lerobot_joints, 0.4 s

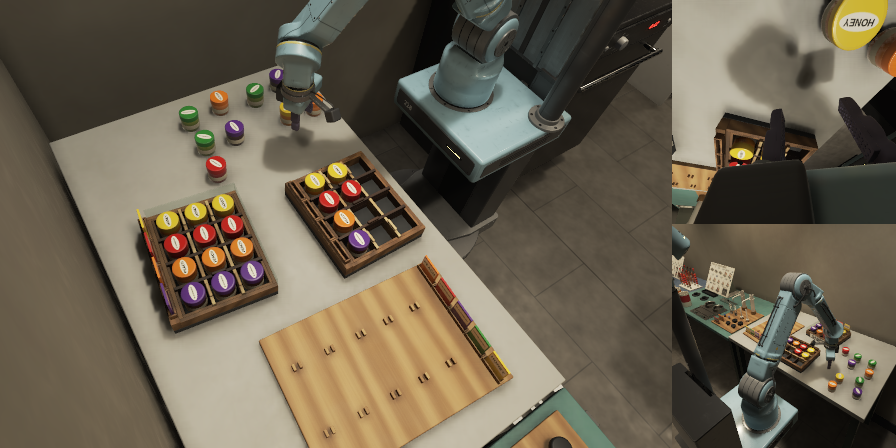R joints -8 35 -20 116 13 37 20, 510 -63 88, 1 0 -100, -85 -53 -1, 55. Torso joints 530. Base. Camera 914 581 861, -36 -41 -84, -83 55 9
{"j1.pos": -7.5, "j2.pos": 34.9, "j3.pos": -20.4, "j4.pos": 116.2, "j5.pos": 12.7, "j6.pos": 37.4, "j7.pos": 19.8, "grip.pos": 76, "t1.pos": 530.1, "forward.pos": 0.0, "left.pos": 0.0, "turn_left.pos": 0.0}

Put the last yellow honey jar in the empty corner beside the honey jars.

{"j1.pos": 5.4, "j2.pos": 35.6, "j3.pos": -14.4, "j4.pos": 116.8, "j5.pos": 8.7, "j6.pos": 33.6, "j7.pos": 0.2, "grip.pos": 76, "t1.pos": 530.1, "forward.pos": 0.0, "left.pos": -0.1, "turn_left.pos": 0.0}
